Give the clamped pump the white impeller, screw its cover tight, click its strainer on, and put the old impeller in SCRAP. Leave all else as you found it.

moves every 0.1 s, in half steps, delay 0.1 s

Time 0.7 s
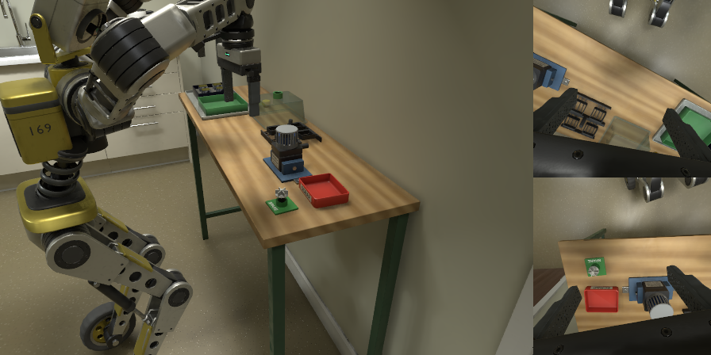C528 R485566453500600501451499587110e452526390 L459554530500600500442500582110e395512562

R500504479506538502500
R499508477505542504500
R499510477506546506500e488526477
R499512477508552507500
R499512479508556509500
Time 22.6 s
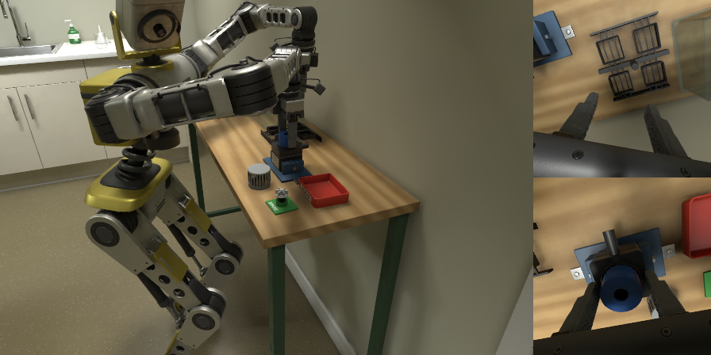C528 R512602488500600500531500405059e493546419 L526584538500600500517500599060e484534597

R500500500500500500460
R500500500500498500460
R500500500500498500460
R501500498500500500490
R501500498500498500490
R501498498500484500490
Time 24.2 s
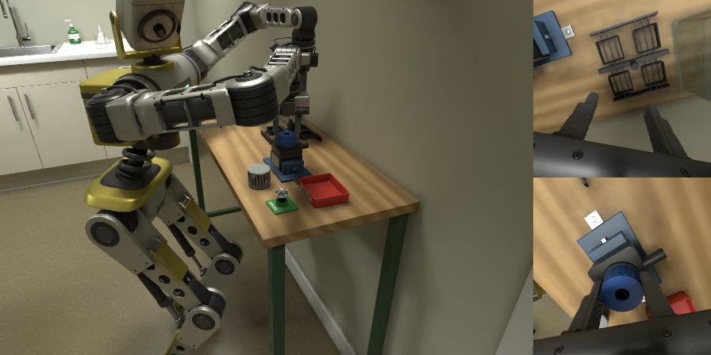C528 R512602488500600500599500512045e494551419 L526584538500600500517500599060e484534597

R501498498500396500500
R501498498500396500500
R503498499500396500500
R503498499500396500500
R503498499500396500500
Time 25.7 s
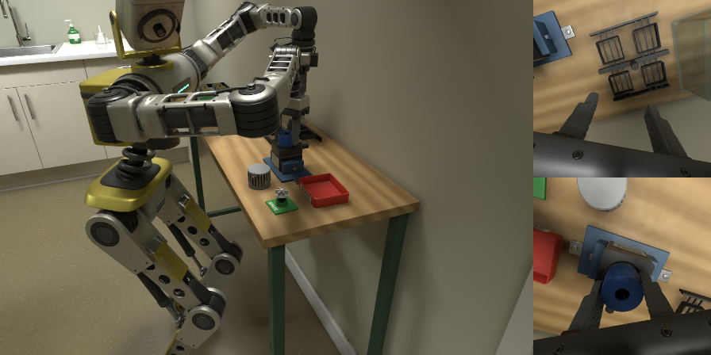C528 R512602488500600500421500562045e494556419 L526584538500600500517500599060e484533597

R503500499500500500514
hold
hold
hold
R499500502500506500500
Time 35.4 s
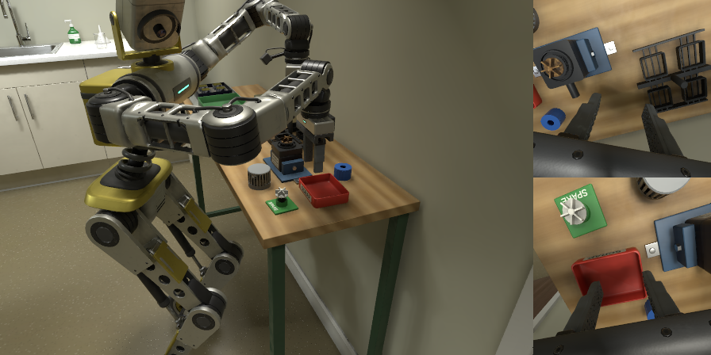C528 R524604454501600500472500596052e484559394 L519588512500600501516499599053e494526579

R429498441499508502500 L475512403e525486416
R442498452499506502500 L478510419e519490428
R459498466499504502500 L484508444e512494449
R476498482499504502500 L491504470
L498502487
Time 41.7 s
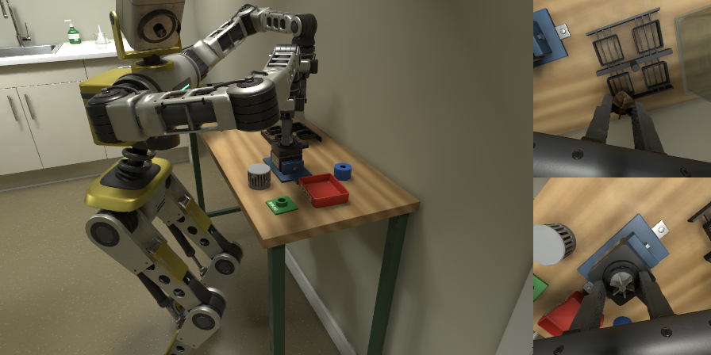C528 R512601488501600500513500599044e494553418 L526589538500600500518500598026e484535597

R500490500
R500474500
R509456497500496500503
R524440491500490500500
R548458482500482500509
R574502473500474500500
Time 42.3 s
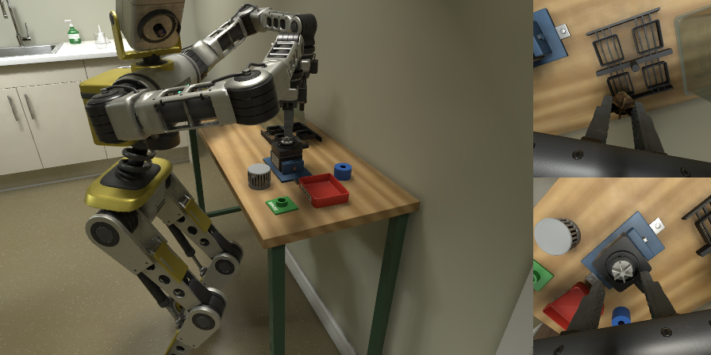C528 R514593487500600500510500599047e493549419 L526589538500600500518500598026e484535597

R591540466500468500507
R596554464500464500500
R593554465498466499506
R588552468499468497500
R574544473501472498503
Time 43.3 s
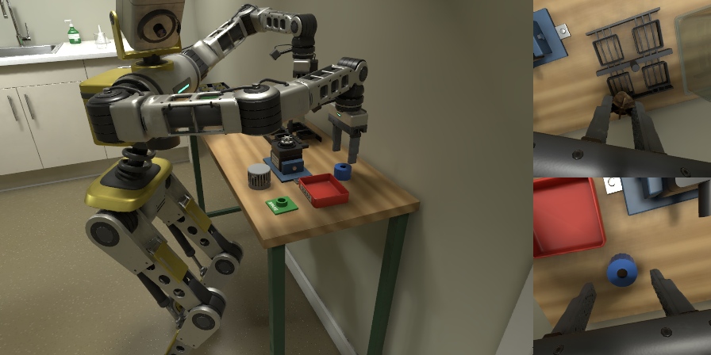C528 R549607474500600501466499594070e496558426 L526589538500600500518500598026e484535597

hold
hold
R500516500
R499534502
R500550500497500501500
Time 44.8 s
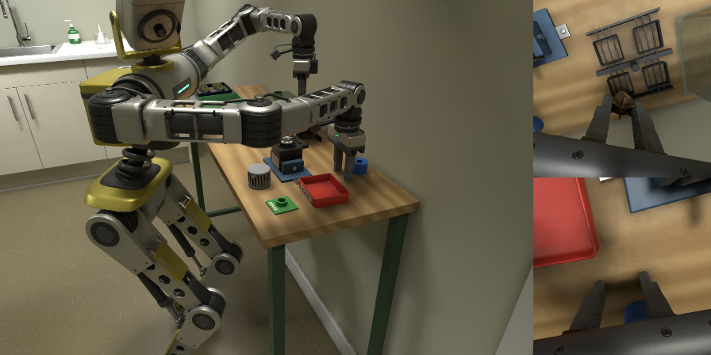C528 R549621475500600500467500594030e496565426 L526589538500600500518500598026e484535597

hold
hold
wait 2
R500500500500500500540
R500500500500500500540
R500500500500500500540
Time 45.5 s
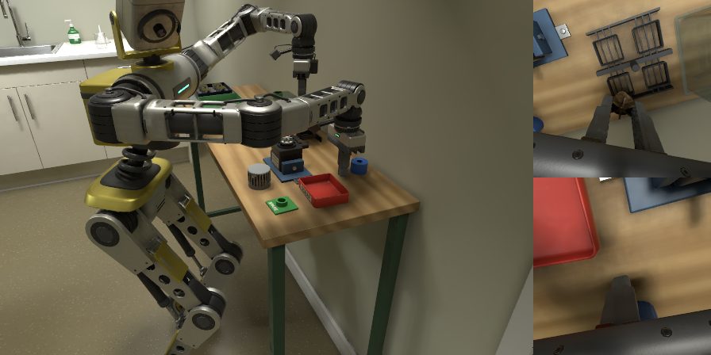C528 R549621475500600500467500594000e496565426 L526589538500600500518500598026e484535597

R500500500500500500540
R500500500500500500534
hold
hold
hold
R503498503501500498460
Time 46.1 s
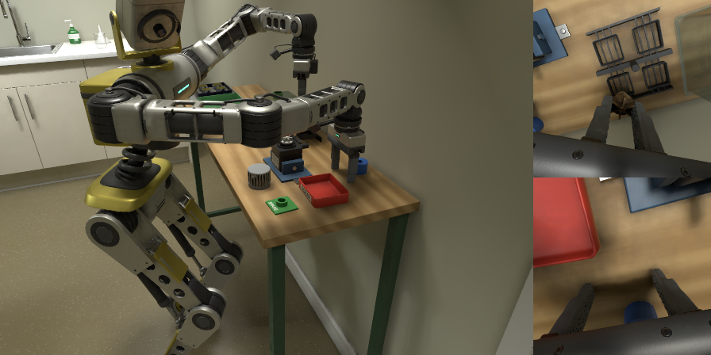C528 R549621475500600500467500594074e496565426 L526589538500600500518500598026e484535597

R508496509502500492460
R515496518504500489511
R526496523505500485500
R532496523505500485510
R534498519504500489500
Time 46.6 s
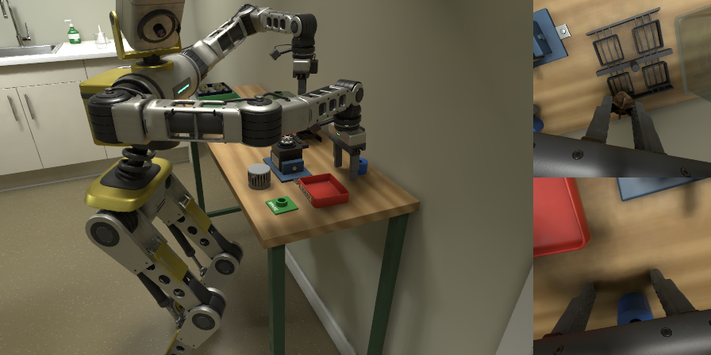C528 R552620478507600502467501594071e496565427 L526589538500600500518500598026e484535597

R533502515503500490500
R532502512502500492500
R527502509504500495500
R519502506
R510502503501500498500
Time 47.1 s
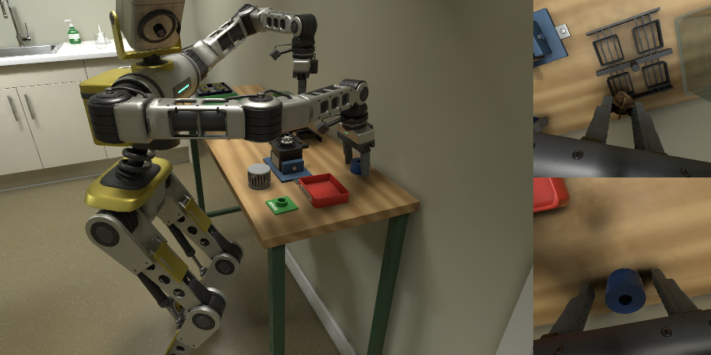C528 R561620482515599505467500594074e496565433 L526589538500600500518500598026e484535597

R503500503
hold
hold
R500500500500500500460
R500500500500500500460
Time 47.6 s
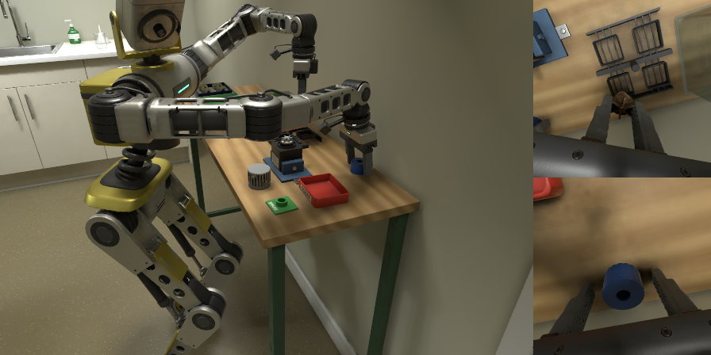C528 R562620482516599505467500594074e496565435 L526589538500600500518500598026e484535597

R500500500500500500460
R500500500500500500490
R500500500500500500490
R500500500500500500490
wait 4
R498492499
R496482499
R488464498500498500500
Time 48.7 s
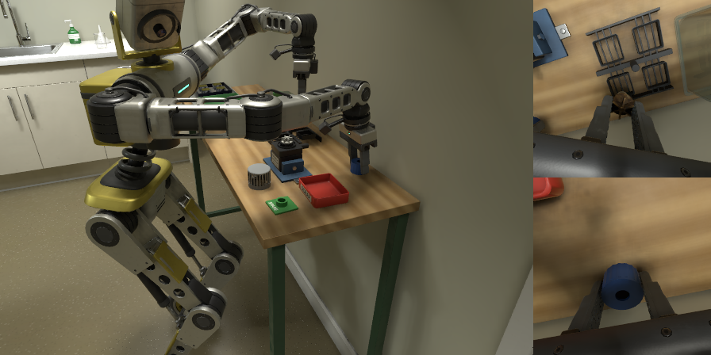C528 R562620482516599505467500594045e496565435 L526589538500600500518500598026e484535597

R479450501500496500500
R465438503498492499500
R453434508497488501500
R443434509499484502500
R436440511502482501500
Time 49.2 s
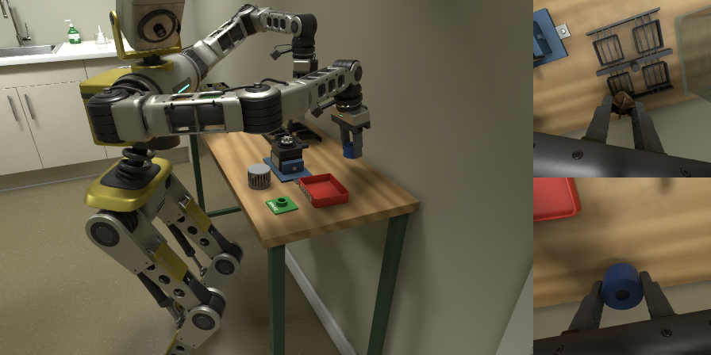C528 R555606483516599505461501592045e496558428 L526589538500600500518500598026e484535597

R429450511502480501500
R422458513499476502500
R418468513499474502500
R418476513499474502500
R421488510499476502500
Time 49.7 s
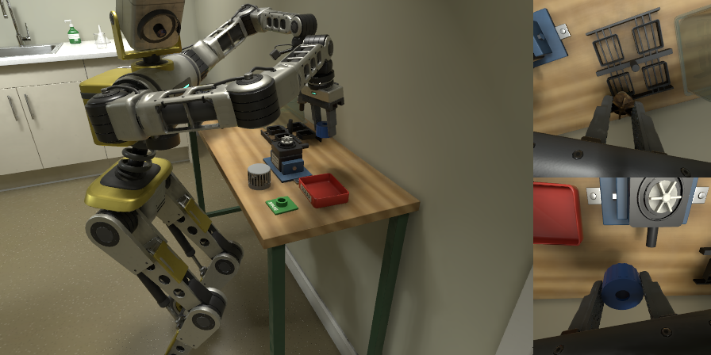C528 R535593486515599509444501583045e494552419 L526589538500600500518500598026e484535597

R424496509500478500500
R430500509500478500500
R439502507499480502500
R456502505499486502500
R474502502501492503500
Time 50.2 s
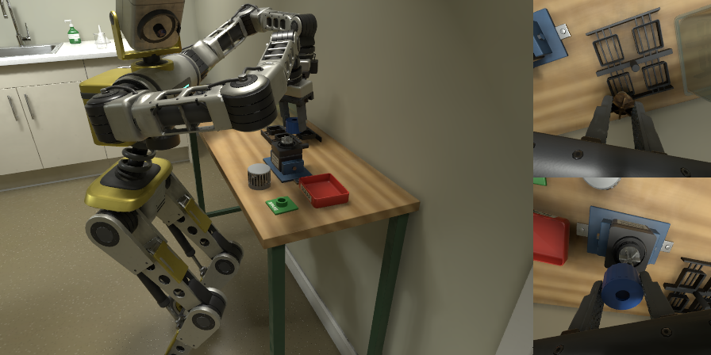C528 R516592488513599511428501569045e492551413 L526589538500600500518500598026e484535597

R487502500
R496500501500498500500
hold
hold
R503504499
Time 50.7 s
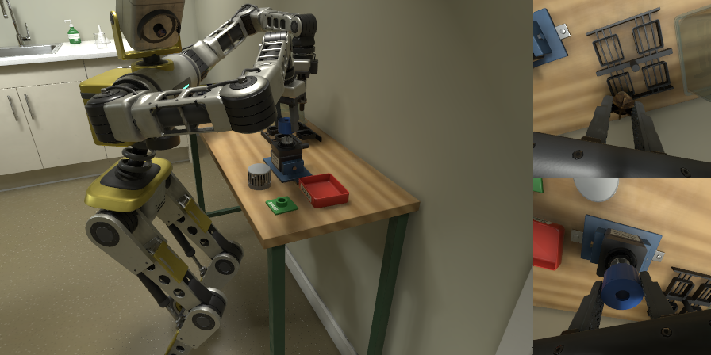C528 R512592489512599512425501566045e492551413 L526589538500600500518500598026e484535597

R501510498
R500518500
R500522500
R500526500
R501528498
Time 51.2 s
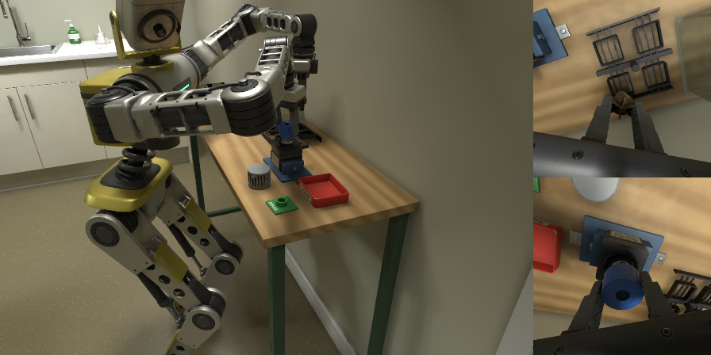C528 R512595489512599512425501566045e492553412 L526589538500600500518500598026e484535597

R500526500
R500520500
R500512500
R500508500
hold
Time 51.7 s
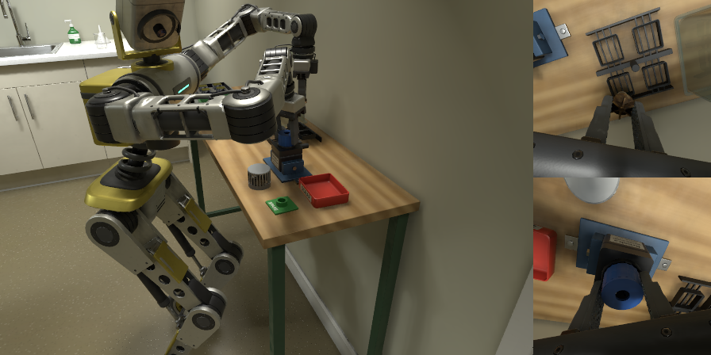C528 R512601488511599512425501566045e492556412 L526589538500600500518500598026e484535597

hold
R500506500500500500514
hold
hold
hold
R500498500497500501500
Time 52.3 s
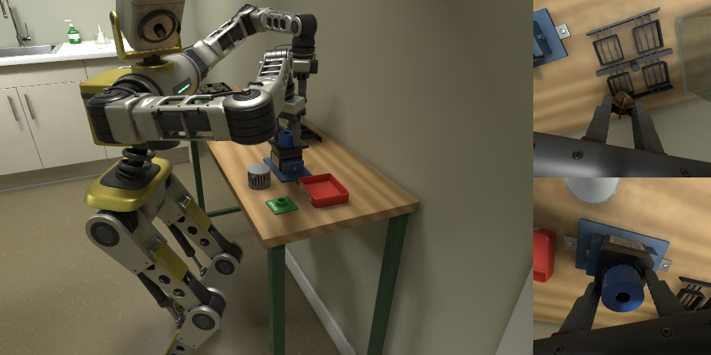C528 R512602488511599512425500566059e492557412 L526589538500600500518500598026e484535597

R500498500494500504500
R500498500491500510500
R499498497487500513500
R499500497486500512500
R500500500488500511500
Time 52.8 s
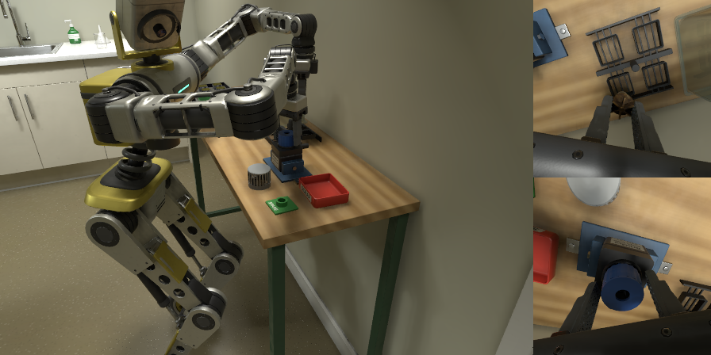C528 R512601488505600506425500566059e493555415 L526589538500600500518500598026e484535597

R499500502494500506500
hold
hold
R500498500500500500460
R500500500500500500460
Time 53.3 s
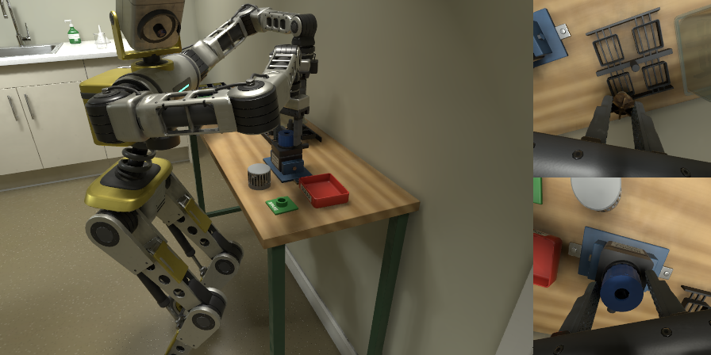C528 R512602488500600500425500566059e494555419 L526589538500600500518500598026e484535597

R500500500500500500460
R500500500500500500490
R500500500500500500490
R500500500500500500490
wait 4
R500504500500516500500
R500506500500538500500
R500506500500570500500
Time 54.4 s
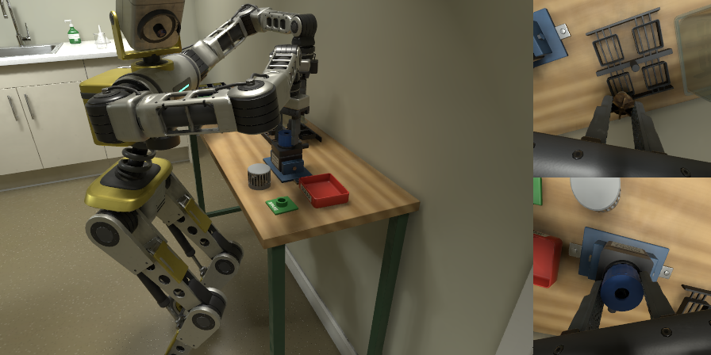C528 R512601488500600500428500569045e494555419 L526589538500600500518500598026e484535597

R500506500500596500500
R500506500500610500500
R500506500500614500500
R500506500500614500500e498486499
R500506500500614500500
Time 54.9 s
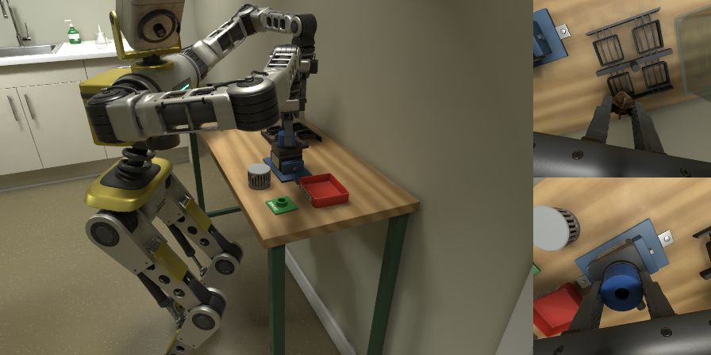C528 R512601488500600500503500600045e494553419 L526589538500600500518500598026e484535597

R500506500500614500500
R500504500500614500500
R500504500500614500500
R500504500500614500500
R500504500500614500500
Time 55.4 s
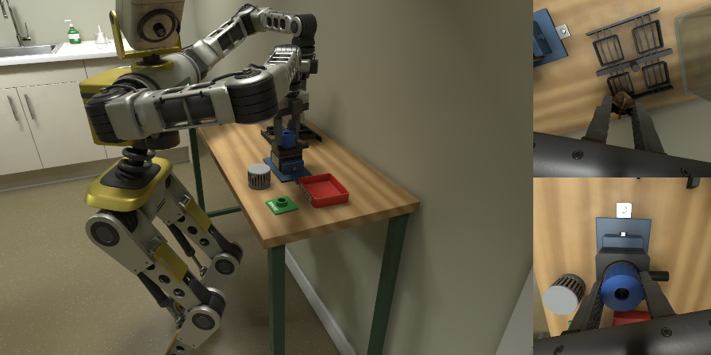C528 R512602488500600500587500549045e493550419 L526589538500600500518500598026e484535597

R502504501500614500500
R502504501500614500500e496482501
R502504501500616500500
R502504501500616500500
R502504501500614500500
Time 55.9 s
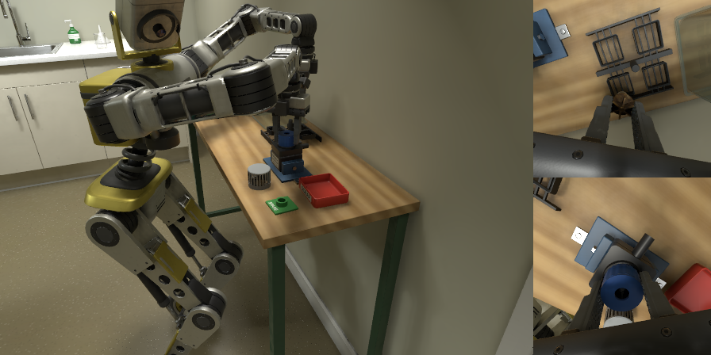C528 R512602488500600500587500450045e492546419 L526589538500600500518500598026e484535597

R502504501500614500500
R502504501500614500500
R502504501500614500500
R502504501500614500500
R502502501500614500500
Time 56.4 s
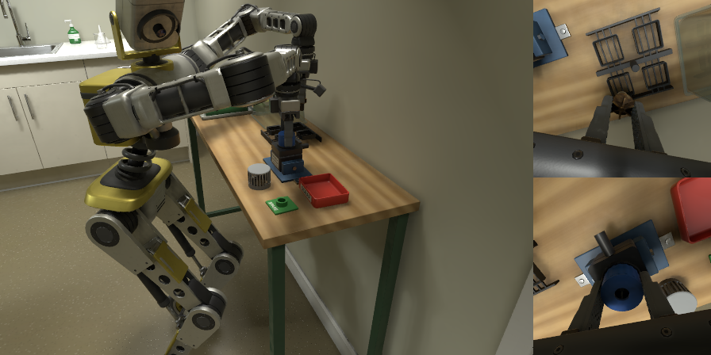C528 R512602488500600500502500400045e491542419 L526589538500600500518500598026e484535597

R502502501500614500500
R502502501500614500500e491472508
R502502501500610500500
R503502499498592499500
R503502499500570500500
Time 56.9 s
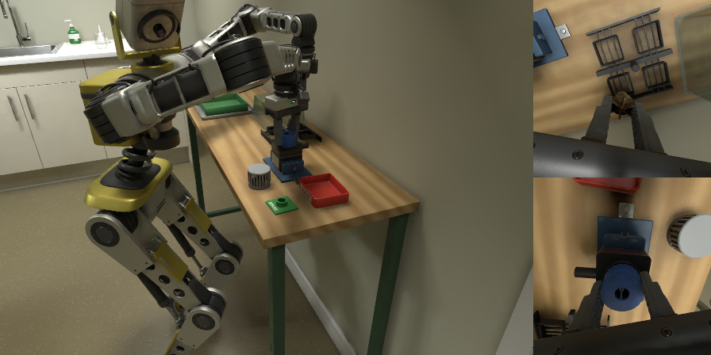C528 R512602488500600500416500446045e490536421 L526589538500600500518500598026e484535597

R503502499500540500500
hold
hold
hold
R503502499500500500514
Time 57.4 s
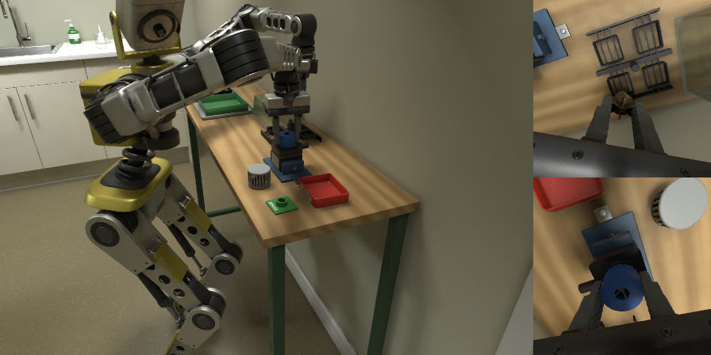C528 R512602488500600500403500477045e489534421 L526589538500600500518500598026e484535597

hold
R500502500
hold
R498500499500480500500
R500500500500446500500
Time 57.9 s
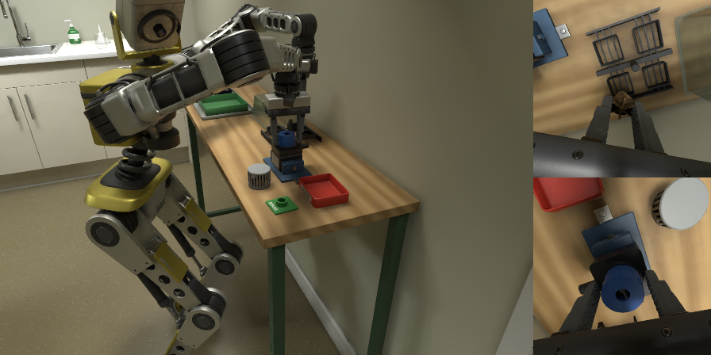C528 R512602488500600500403500476059e489534421 L526589538500600500518500598026e484535597

R500500500500418500500
R500500500500400500500
R500500500500394500500
R500500500500392500500
R500500500500392500500
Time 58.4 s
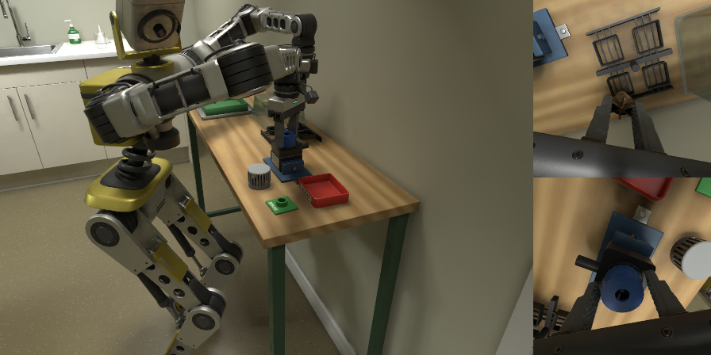C528 R512602488500600500451500413059e491538420 L526589538500600500518500598026e484535597

R500500500500390500500
R500500500500390500500
R500500500501392498500
R500500500500392500500
R500500500500390500500
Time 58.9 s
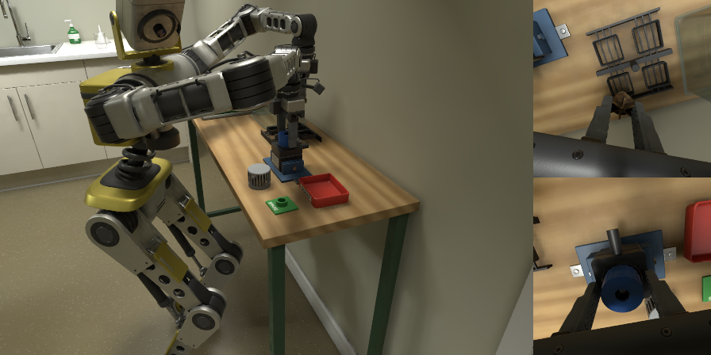C528 R512602488500600500547500412059e492544419 L526589538500600500518500598026e484535597

R500500500500390500500
R500500500500392500500
R500500500500392500500e502508501
R500500500500390500500
R500500500500390500500
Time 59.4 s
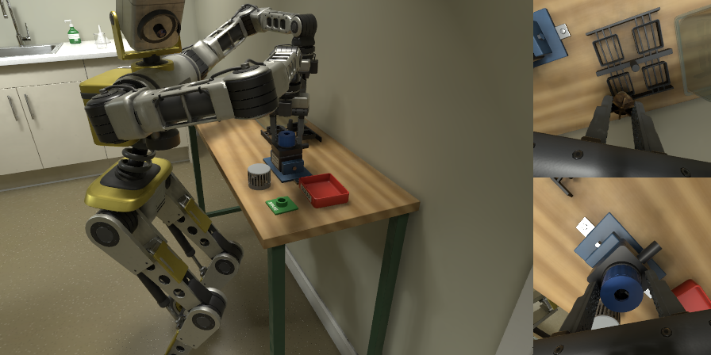C528 R512602488500600500600500492059e493548419 L526589538500600500518500598026e484535597

R500502500500392500500
R500500500500402500500
R500500500500420500500
R500500500500448500500
R500500500500476500500
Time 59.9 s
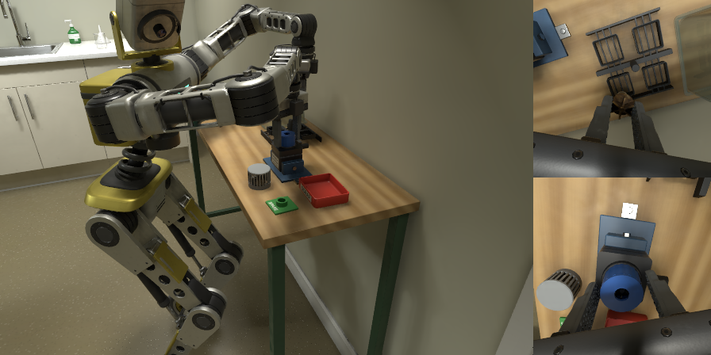C528 R512602488500600500572500570059e494551419 L526589538500600500518500598026e484535597

hold
hold
R500500500500502500460
R500500500500502500460
R500500500500500500460
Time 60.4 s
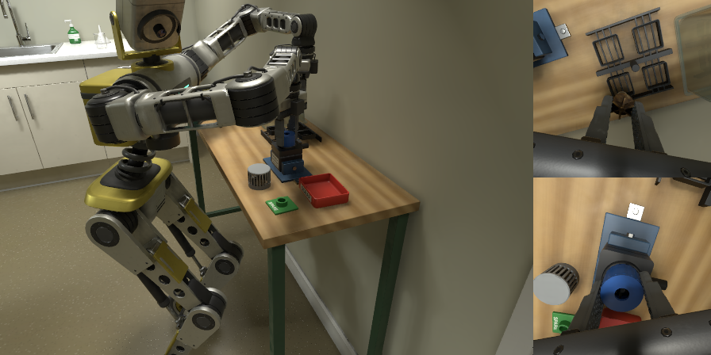C528 R512602488500600500568500574045e494551419 L526589538500600500518500598026e484535597

R500500500500500500490
R500502500500508500490
R500502500500524500490
R499504502500550500500
R499504502500578500500
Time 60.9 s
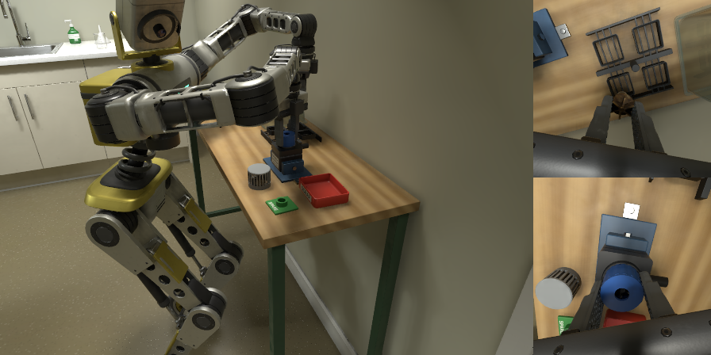C528 R512602488500600500576500565045e494551418 L526589538500600500518500598026e484535597

R499504502500596500500
R500504500500602500500e497484501
R502504501500604500500
R501502503500604500500
R501502503500602500500
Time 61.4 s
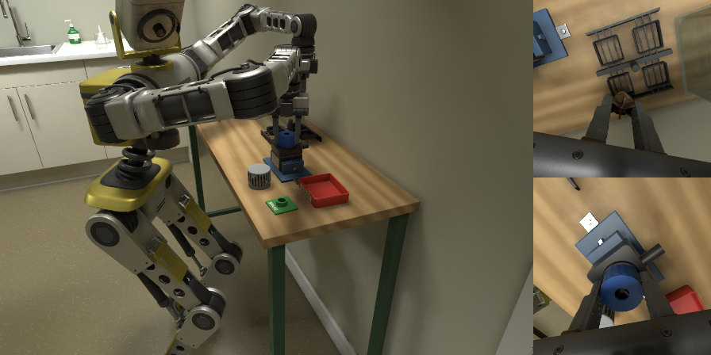C528 R512602488500600500599500483045e493548419 L526589538500600500518500598026e484535597

R502502501500602500500
R502502501500604500500
R502502501500604500500
R502502501500604500500
R502502501500604500500
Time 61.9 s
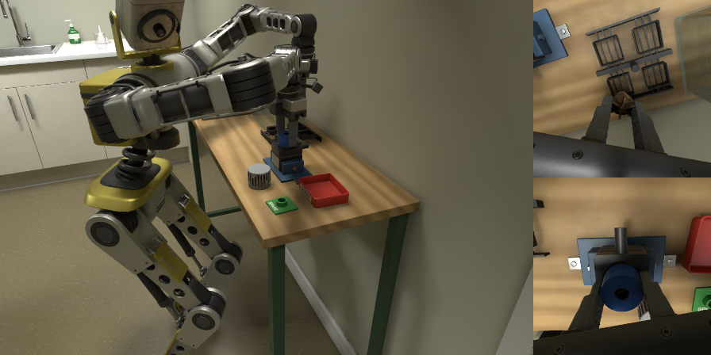C528 R512602488500600500545500410045e492545419 L526589538500600500518500598026e484535597

R502502501500604500500
R502502501500602500500e494476506
R502502501500602500500
R502502501500604500500
R502502501500604500500
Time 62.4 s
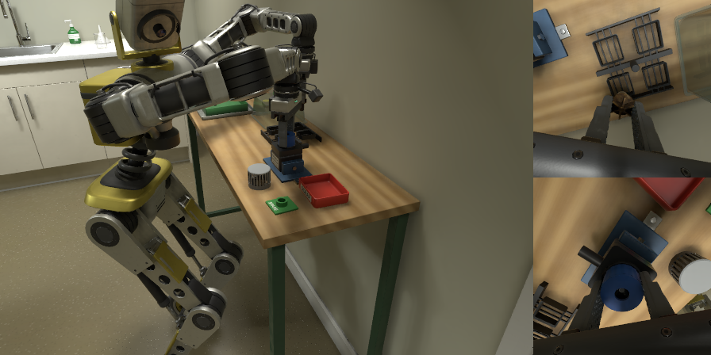C528 R512602488500600500454500411045e491540420 L526589538500600500518500598026e484535597

R503502499500602500500
R503502499500592500500
R503500499500576500500
R503500499500550500500
R503500499500522500500
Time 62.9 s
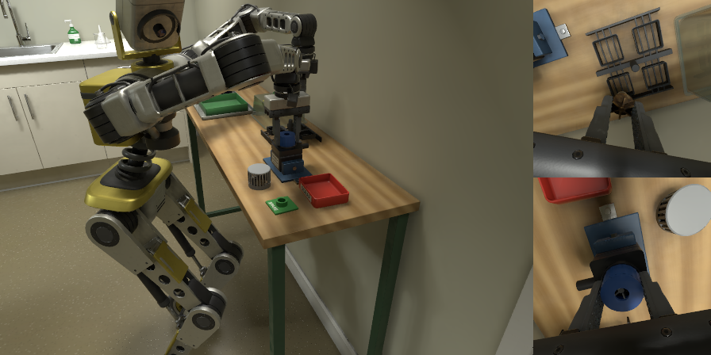C528 R512602488500600500404500472045e489535421 L526589538500600500518500598026e484535597

hold
hold
R503500499500500500514
hold
R500500500
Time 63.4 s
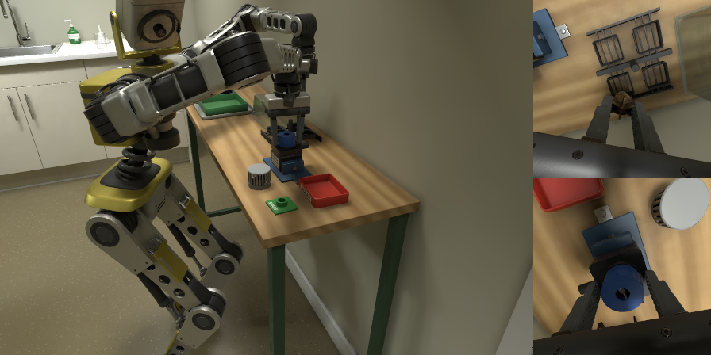C528 R512602488500600500403500477059e489534421 L526589538500600500518500598026e484535597

hold
R497500501500494500500
R500500500500464500500
R500500500500430500500
R500500500500408500500
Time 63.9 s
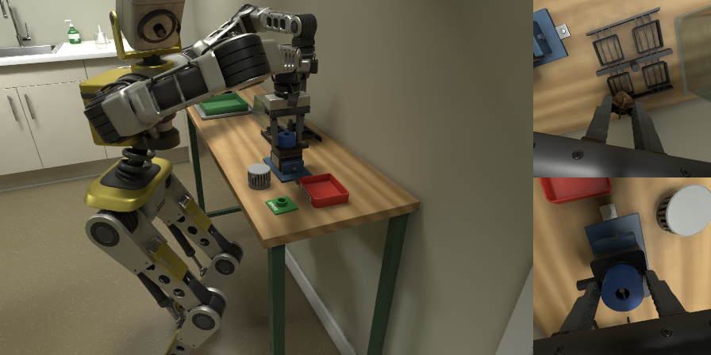C528 R512602488500600500408500460059e489535421 L526589538500600500518500598026e484535597

R500500500500396500500
R501502498500392500500
R501500498500392500500
R500500500501392498500
R499500502500390500500
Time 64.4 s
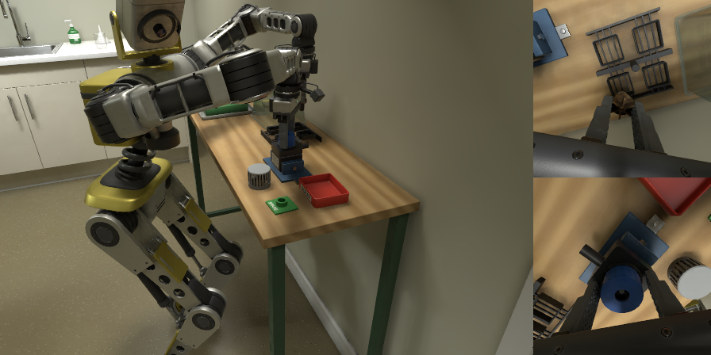C528 R512602488500600500479500402059e491541420 L526589538500600500518500598026e484535597

R500500500500390500500
R500500500500392500500
R500500500500392500500
R500500500500390500500
R500500500500390500500
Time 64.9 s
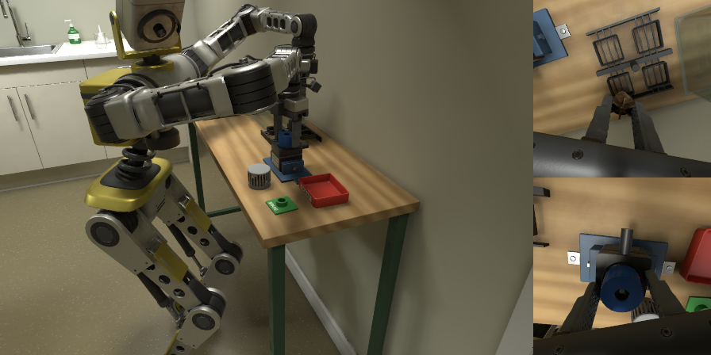C528 R512602488500600500571500430059e493546419 L526589538500600500518500598026e484535597

R500500500500392500500e502508501
R500500500500392500500
R500500500500390500500
R500500500500390500500
R500500500500394500500
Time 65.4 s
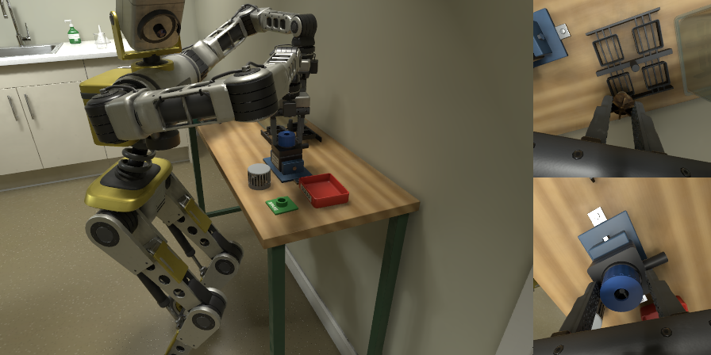C528 R512602488500600500598500522059e493549419 L526589538500600500518500598026e484535597

R500500500500412500500
R500502500500434500500
R500502500500462500500
hold
hold
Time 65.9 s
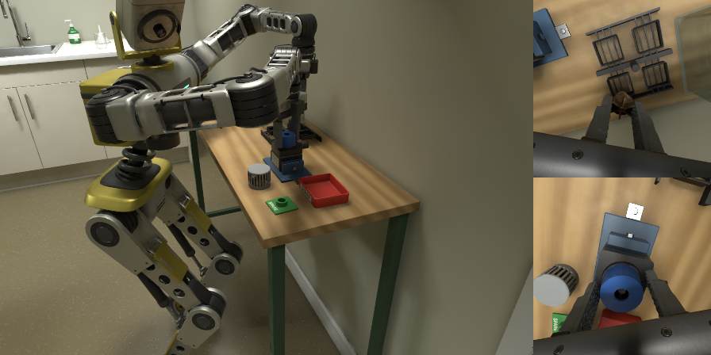C528 R512603488500600500567500574059e494552419 L526589538500600500518500598026e484535597

R500500500500500500460
R500500500500500500460
R499498502500502500460
R499498502500502500490
R499500502500502500490
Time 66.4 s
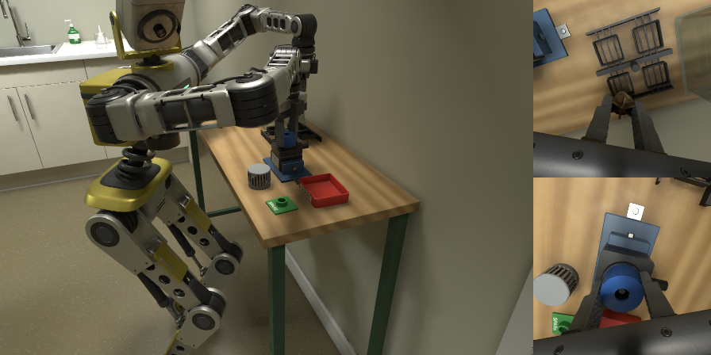C528 R512603488500600500568500573045e494552419 L526589538500600500518500598026e484535597

R500500500500516500490
R500502500500536500500
R500502500500564500500
R499502502500588500500
R499502502500600500500
